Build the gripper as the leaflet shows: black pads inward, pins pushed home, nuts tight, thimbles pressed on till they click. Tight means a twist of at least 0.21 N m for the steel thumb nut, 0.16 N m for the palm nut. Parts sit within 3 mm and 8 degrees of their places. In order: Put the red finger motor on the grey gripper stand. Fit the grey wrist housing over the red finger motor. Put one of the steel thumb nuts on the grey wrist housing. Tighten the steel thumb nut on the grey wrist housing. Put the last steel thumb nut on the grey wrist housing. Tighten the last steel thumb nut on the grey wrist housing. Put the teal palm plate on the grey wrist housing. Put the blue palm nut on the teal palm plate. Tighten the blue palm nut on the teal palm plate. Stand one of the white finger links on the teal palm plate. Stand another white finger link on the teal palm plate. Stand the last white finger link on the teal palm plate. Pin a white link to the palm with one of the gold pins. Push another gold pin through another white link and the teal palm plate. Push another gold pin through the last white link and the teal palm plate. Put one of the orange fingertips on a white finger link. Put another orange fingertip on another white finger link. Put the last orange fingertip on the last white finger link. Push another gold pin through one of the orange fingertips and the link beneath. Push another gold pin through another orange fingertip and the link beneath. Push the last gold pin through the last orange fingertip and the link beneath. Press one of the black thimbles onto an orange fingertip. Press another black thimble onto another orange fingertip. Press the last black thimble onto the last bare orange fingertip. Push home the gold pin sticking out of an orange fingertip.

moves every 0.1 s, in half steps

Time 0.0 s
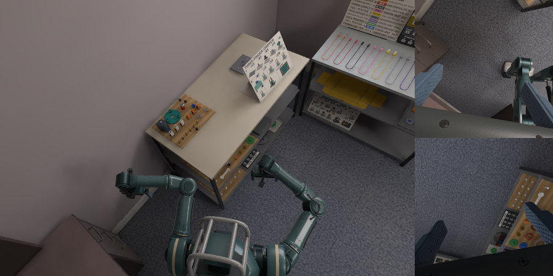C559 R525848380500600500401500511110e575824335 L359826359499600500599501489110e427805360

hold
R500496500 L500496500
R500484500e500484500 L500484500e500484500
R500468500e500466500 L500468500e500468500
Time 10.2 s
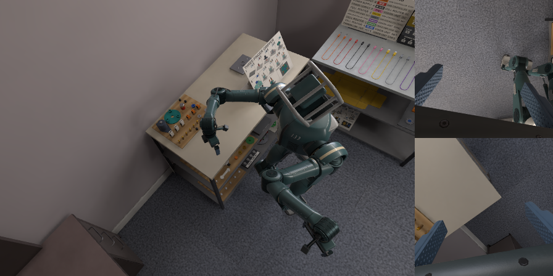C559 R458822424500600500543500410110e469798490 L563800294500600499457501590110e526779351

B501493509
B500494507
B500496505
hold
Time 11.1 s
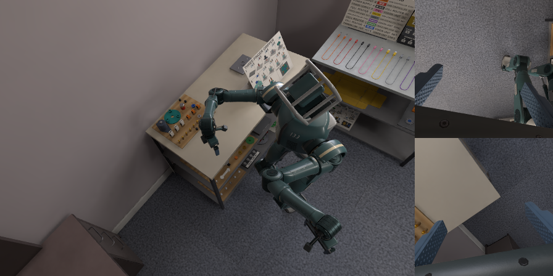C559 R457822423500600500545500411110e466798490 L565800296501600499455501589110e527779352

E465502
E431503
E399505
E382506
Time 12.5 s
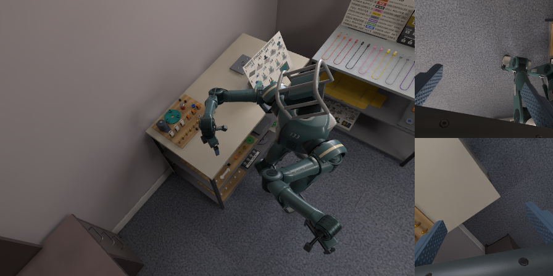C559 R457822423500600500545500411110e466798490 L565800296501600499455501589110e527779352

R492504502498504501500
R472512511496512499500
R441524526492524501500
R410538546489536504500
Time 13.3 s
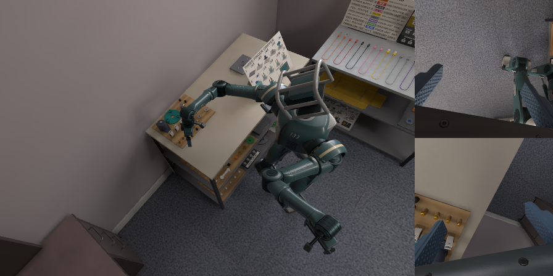C559 R422837449490599491498491400110e471805510 L565800296501600499455501589110e527779352

R363570736505566528500
R389560764511562528500
R419546775519558527500
R451530767523550526500
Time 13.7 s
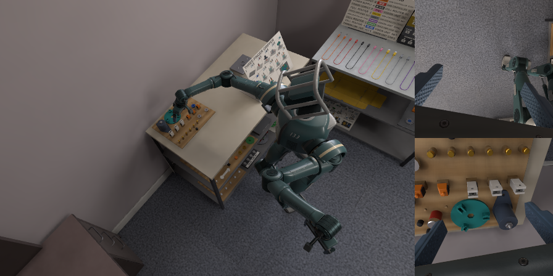C559 R398851509469594512451495413110e482807530 L565800296501600499455501589110e527779352

R477514739525540524500
R496500693523530518500
R504496635517520513500
R505496574511510507500
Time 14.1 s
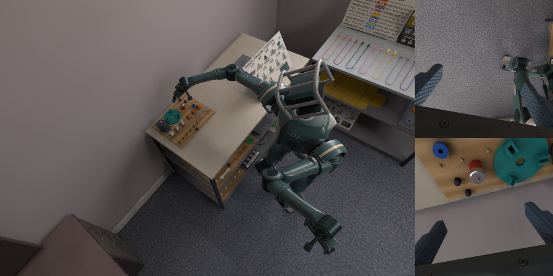C559 R397851544462588530436499423110e491805540 L565800296501600499455501589110e527779352

R502498527505504503500
hold
hold
hold
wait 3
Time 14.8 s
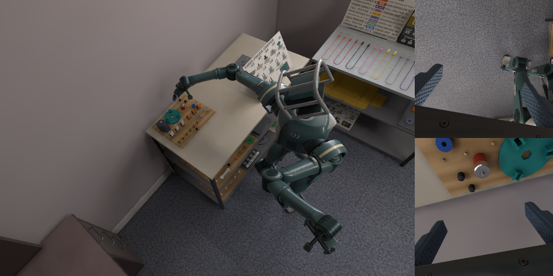C559 R397851547462587532435500424110e492805541 L565800296501600499455501589110e527779352

R499500498
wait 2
R502526499500500500460
R502550499500500500460
R501560502500500500460
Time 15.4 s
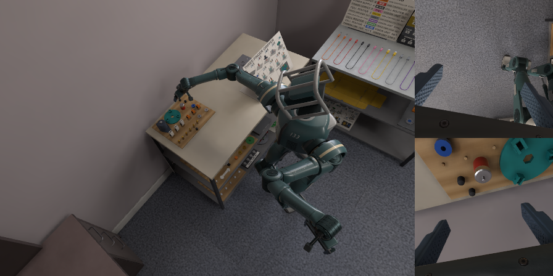C559 R397856547462587532435500424096e492806541 L565800296501600499455501589110e527779352

R500554500500500500460
R502534499500500500463
hold
hold
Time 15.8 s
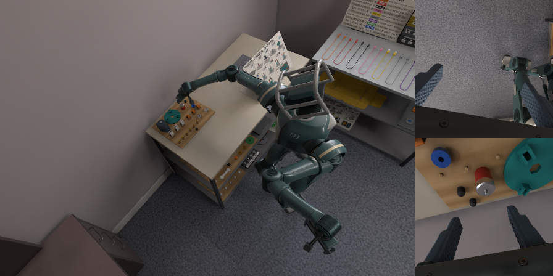C559 R397864547462587533435500424060e492808540 L565800296501600499455501589110e527779352

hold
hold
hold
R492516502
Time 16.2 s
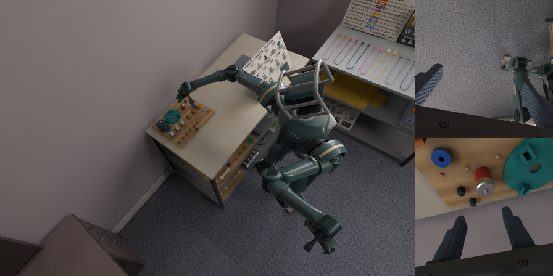C559 R397864547462586532435500424050e492808540 L565800296501600499455501589110e527779352

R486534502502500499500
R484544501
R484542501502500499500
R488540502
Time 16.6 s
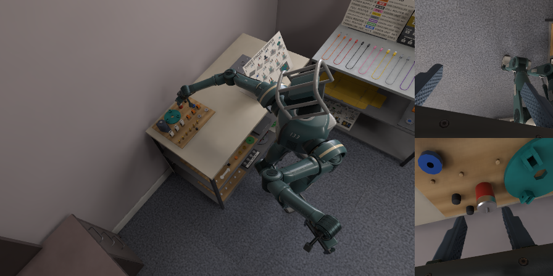C559 R394871548462586533435501424050e488811536 L565800296501600499455501589110e527779352

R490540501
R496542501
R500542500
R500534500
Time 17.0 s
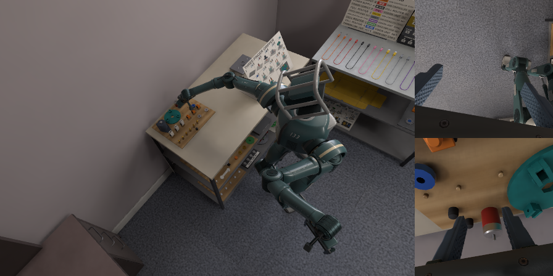C559 R393881548462586534435501424050e486815533 L565800296501600499455501589110e527779352

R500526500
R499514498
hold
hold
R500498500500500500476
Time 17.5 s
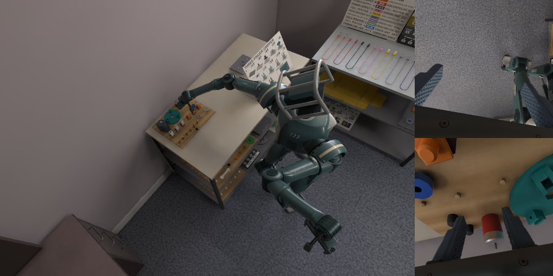C559 R393884548462586534435501424050e486816532 L565800296501600499455501589110e527779352

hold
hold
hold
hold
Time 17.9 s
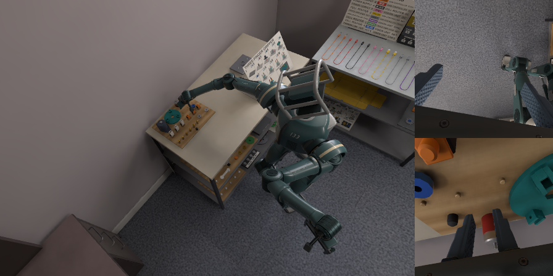C559 R393883548462586534435501424026e486816532 L565800296501600499455501589110e527779352

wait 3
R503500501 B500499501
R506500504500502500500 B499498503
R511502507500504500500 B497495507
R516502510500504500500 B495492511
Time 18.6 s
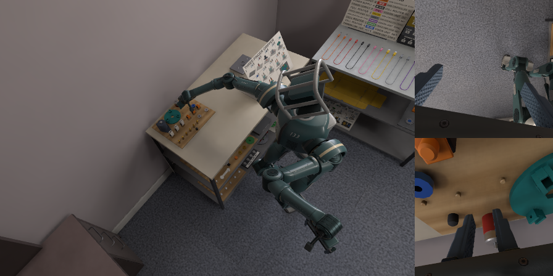C559 R393883548462586534435501424026e486816533 L566800297501600499454501589110e527779353

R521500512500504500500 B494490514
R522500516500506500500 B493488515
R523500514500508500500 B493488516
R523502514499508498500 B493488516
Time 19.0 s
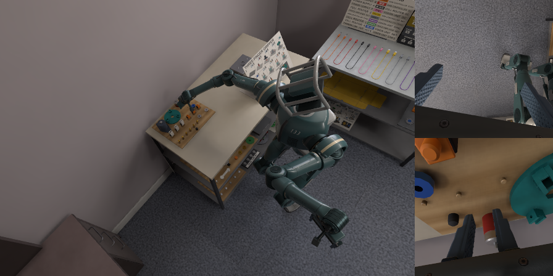C559 R393883548462586534435501424026e485814539 L573800302501600499450501587110e531779356

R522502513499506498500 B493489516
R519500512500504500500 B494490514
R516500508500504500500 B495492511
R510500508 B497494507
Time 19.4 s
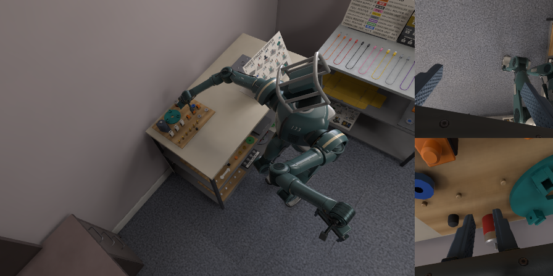C559 R393883548462586534435501424026e483812543 L579800307501600499446501584110e535779359

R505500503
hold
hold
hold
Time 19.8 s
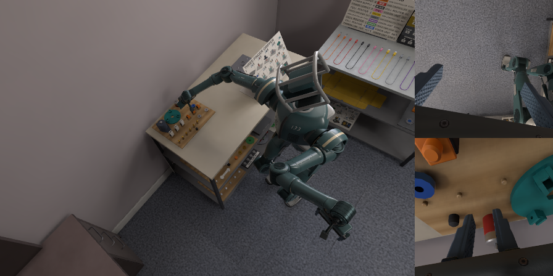C559 R393883548462586534435501424026e483812544 L580800307501600499446501584110e536779359

hold
R491482506500500500524
R480462513
R462446525498500500500
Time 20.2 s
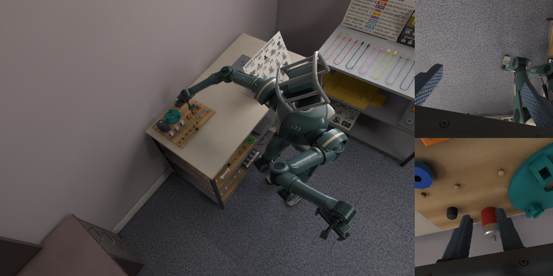C559 R391880549462586534435501424038e483812543 L580800307501600499446501584110e536779359

R448442534
R452458533498500500500
R464482522
R480496513
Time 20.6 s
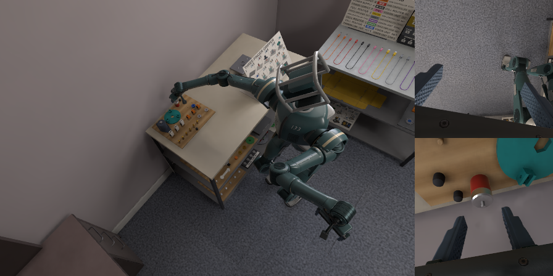C559 R382871556463587532435500424050e477812535 L580800307501600499446501584110e536779359

hold
hold
hold
hold
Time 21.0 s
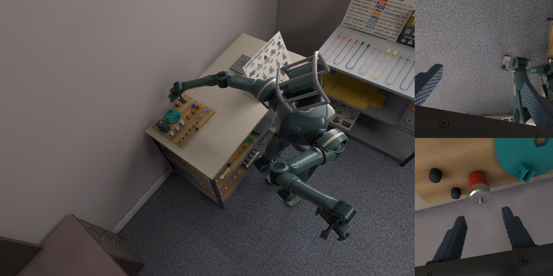C559 R381871556462587532435500424050e476812534 L580800307501600499446501584110e536779359

hold
R502516500502500502500
R502534500
R502546500502500502500
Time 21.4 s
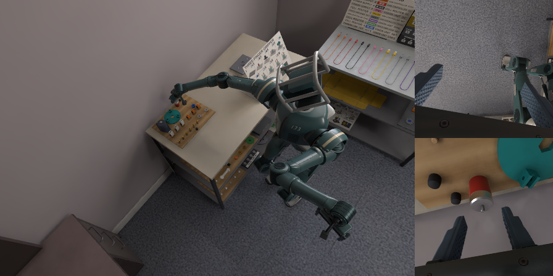C559 R381876556462586533435501424050e476814534 L580800307501600499446501584110e536779359

R502546500
R500540498
R500530498
R500516500
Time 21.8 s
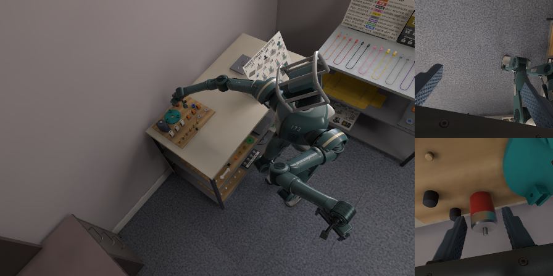C559 R382883556461586534435501424050e475817531 L579800307501600499446501584110e536779359

R500506500
hold
R500500500500500500476
hold
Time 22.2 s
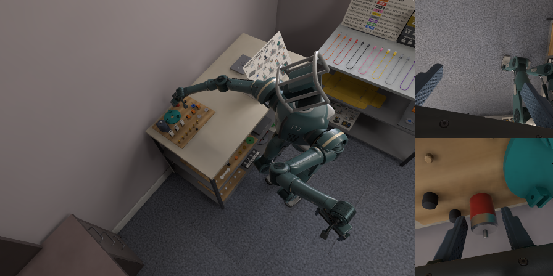C559 R381884556461586534435501424044e475818531 L580800307501600499446501584110e536779359

hold
hold
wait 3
R500498502500500500490
hold
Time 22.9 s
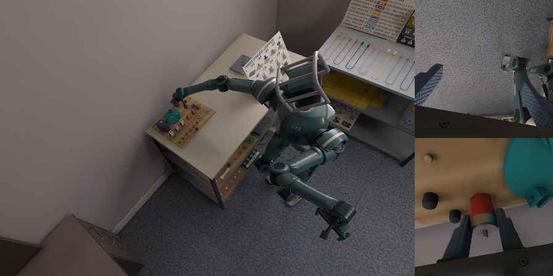C559 R381884556461586534435501424033e475818531 L580800307501600499446501584110e536779359

hold
hold
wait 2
R505480503
R516462509498504498500
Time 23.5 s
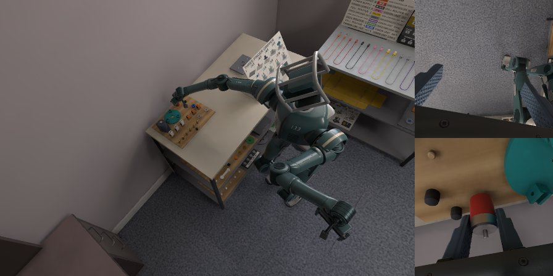C559 R382882556461586534435501424033e476817532 L579800307501600499446501584110e536779359

R543452529496512499500
R570454548493520497500
R594462565491530496500
R605470569489538494500
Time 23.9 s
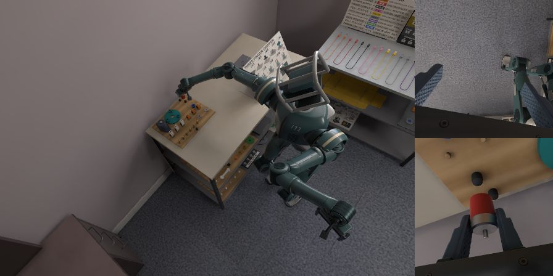C559 R395873565467588535425498434033e486808547 L579800307501600499446501584110e536779359

R610478572489540494500
R610484574490538494500
R611488576492538493500
R611490576495540495500
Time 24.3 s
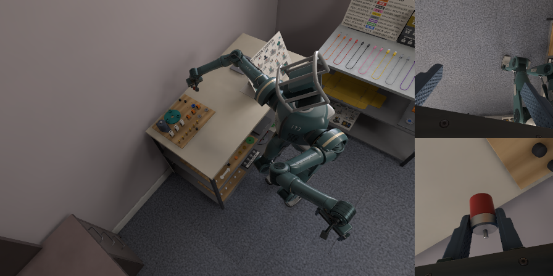C559 R421869583482591537408498461033e500795558 L580800307501600499446501584110e536779359

R613492576495540495500e559450526
R612494574497538495500e560458522
R610496574497538497500
R609498574499538496500
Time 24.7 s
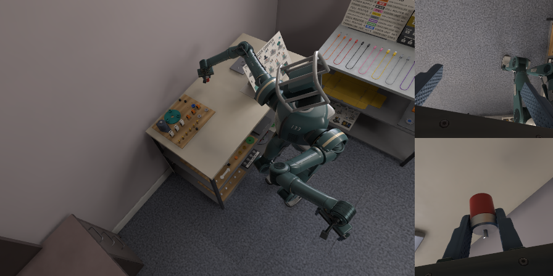C559 R442868596493592538401499485033e512785563 L580800307501600499446501584110e536779359

R611498576501538496500
R610500574503538497500
R610500574503538497500e540480506
R609502574503536497500e536490506
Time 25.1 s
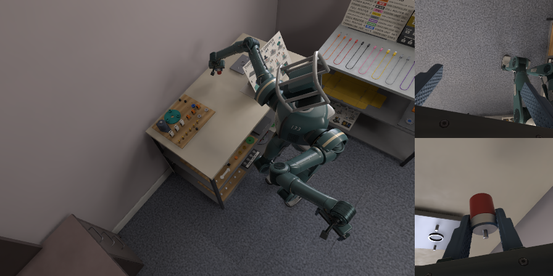C559 R469868614507592539401501516033e521779564 L580800307501600499446501584110e536779359

R610504574505538497500e530494506
R610504574507538496500e524498505
R608506572509538496500e520506506
R608510572509538496500
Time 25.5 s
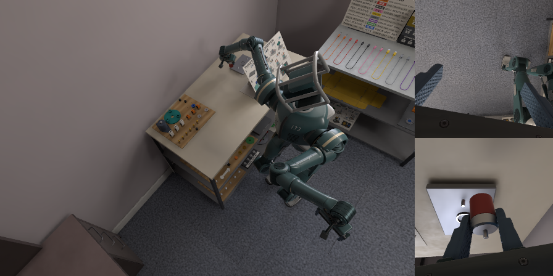C559 R492869630521589540410502543033e527779565 L580800307501600499446501584110e536779359

R603514569510536498500
R592518564510530498500
R568520547508518498500
R541520530504510499500
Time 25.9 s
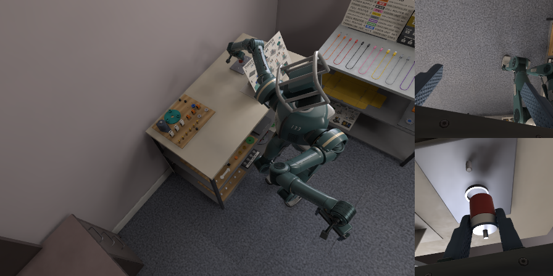C559 R510873642529587540419499559033e528784567 L580800307501600499446501584110e536779359

R519512514
hold
hold
hold
R500500500
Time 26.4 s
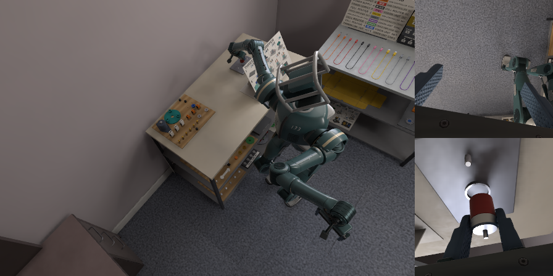C559 R512874643530587540420499560033e528786567 L580800307501600499446501584110e536779359

R502504500
R502508500
R502510500
R502510500
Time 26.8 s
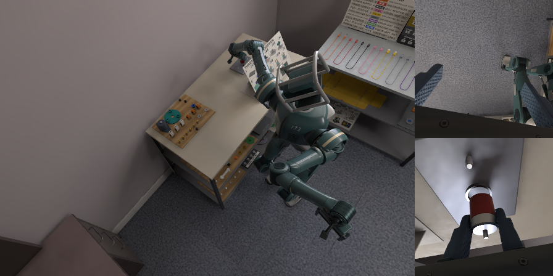C559 R512876643530587540420500560033e528787567 L580800307501600499446501584110e536779359

R504510499
R504510499
R502510500
R500510500
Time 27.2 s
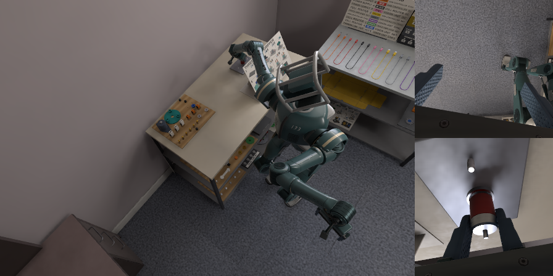C559 R513879643530587540420499560033e528788568 L580800307501600499446501584110e536779359

R500510498
R500510498502500500500
R500508500
hold
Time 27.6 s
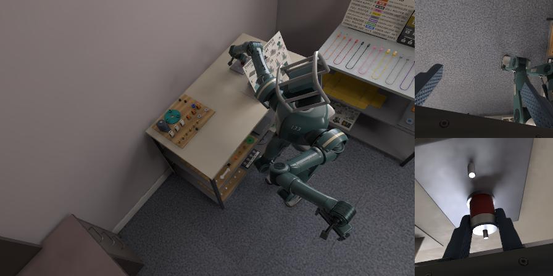C559 R513880642530586541420499560033e527789568 L580800307501600499446501584110e536779359

hold
R500500500
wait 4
R500500500500500500514
R500500500500500500509
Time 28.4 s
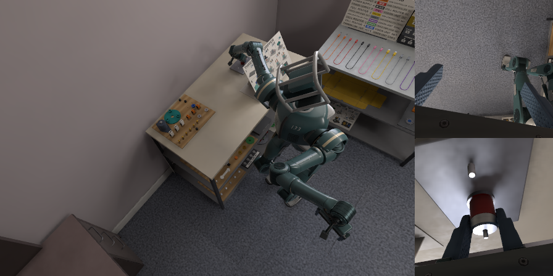C559 R513880642530586541420499560038e527789568 L580800307501600499446501584110e536779359

hold
hold
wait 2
R497490495
R494480489
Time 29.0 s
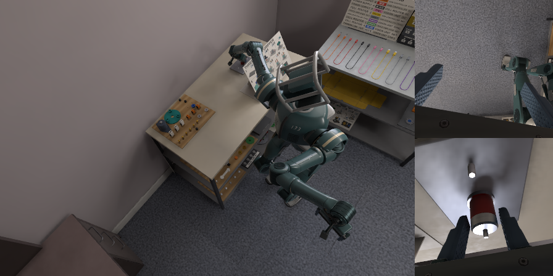C559 R513880642530586541420499560042e527788567 L580800307501600499446501584110e536779359

R491474486
R491470486
R491464486
R491454488
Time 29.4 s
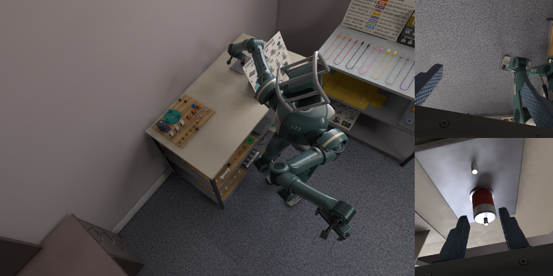C559 R510873639530586541420499560042e528782566 L580800307501600499446501584110e536779359

R494432493
R499412496498500500500
R502398502
R505394505
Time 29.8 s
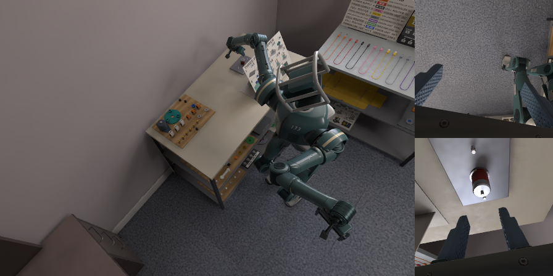C559 R510855638530586541420499560042e533772564 L580800307501600499446501584110e536779359

R506400507
R504412507
R503434505
R500456502
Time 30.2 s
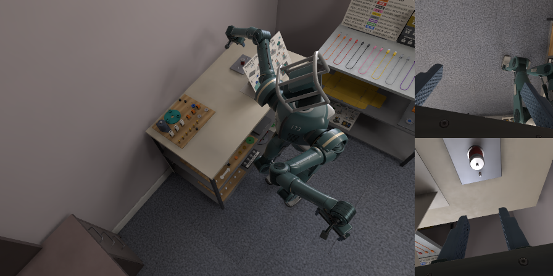C559 R510837639530586541420499560042e536764561 L580800307501600499446501584110e536779359

R500478500
hold
hold
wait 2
R500500502
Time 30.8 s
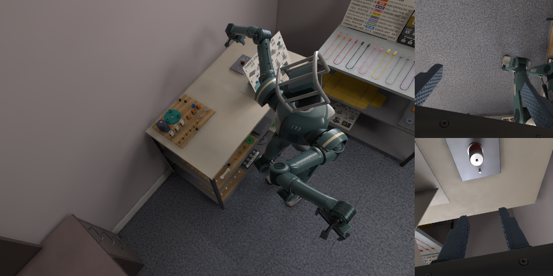C559 R510834639530586541420499560042e536763560 L580800307501600499446501584110e536779359

hold
hold
R500502500
hold
hold
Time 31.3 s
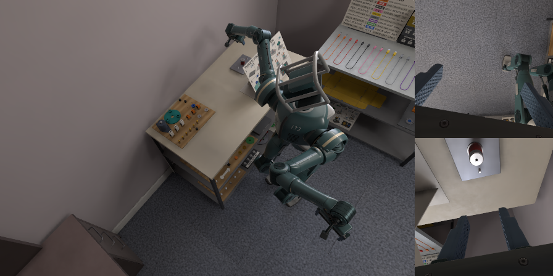C559 R510834639530586541420499560042e536763560 L580800307501600499446501584110e536779359

B501500500
B507503501
B519507504
B533512507
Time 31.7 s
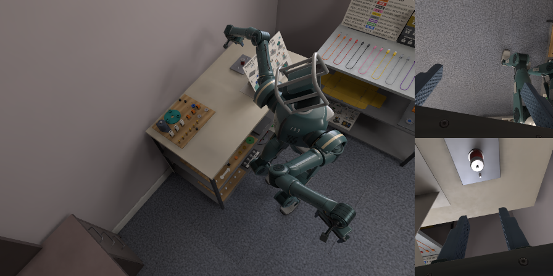C559 R508834637529587540420499560042e534763557 L579800305500600499446501584110e534779356

B545516509
B554520510
B557521511
B557521512
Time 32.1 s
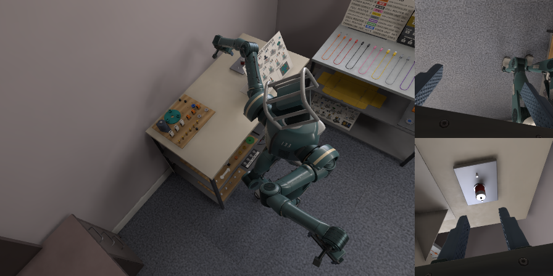C559 R485834613528586542418499557042e517763537 L567800284501600499443501582110e523779337

B553520511
B546517509
B535513507
B522508504
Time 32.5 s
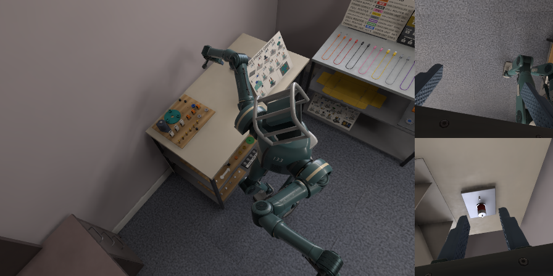C559 R471834596527586543417499555042e501763518 L560800268501600500441501581110e513779318

B509503502
B508501502
B520502504
B536504507
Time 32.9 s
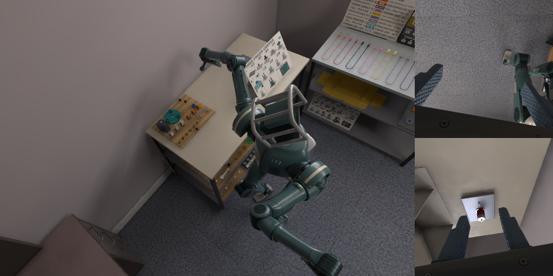C559 R464834590526587542416499554042e497763514 L557800264500600499440501580110e510779313

B549506510
B557507512
B561508513
B560508513
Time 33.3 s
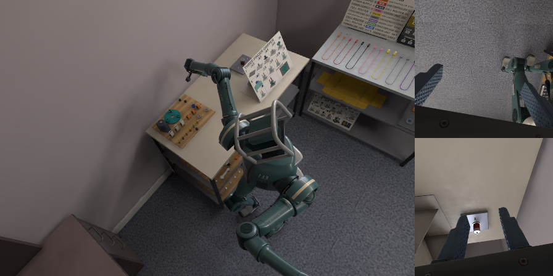C559 R439834569525586544414499551042e477763496 L544800247501600499437501578110e497779296

B556507512
B548506510
B537505507
B523503505
